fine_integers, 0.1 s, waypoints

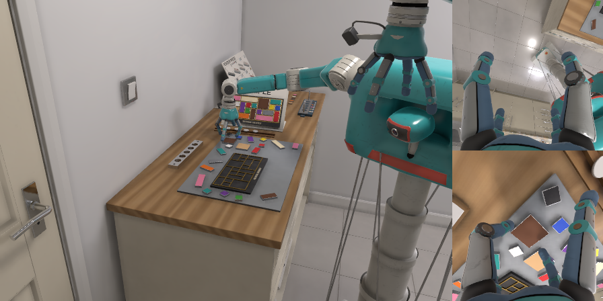R 66 -782 49, -1 0 -100, -50 87 0, 60, tips 0 -37 123, 93 0 111, 0 36 123, -95 0 110. L 480 58 501, 0 0 -100, 0 -100 0, 126, tips 0 73 123, 73 0 123, 0 -73 123, -73 0 123. Base. Camera 1136 318 695, -63 -65 -43, -73 69 2
6640,-78247,4943,8042,-30290,22,6011,0,-3704,12331,9291,0,11146,0,3648,12344,-9495,0,10973,48035,5826,50114,31416,3,-4,12610,0,7272,12312,7280,0,12308,0,-7277,12310,-7279,0,12309,0,0,0

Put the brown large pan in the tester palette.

6253,-77624,2884,8032,-30293,23,5967,0,-3711,12334,9621,0,10858,0,3684,12349,-9698,0,10772,48049,5814,50105,31418,-5,-2,12610,0,7273,12311,7280,0,12308,0,-7278,12309,-7280,0,12308,-83,4,-12
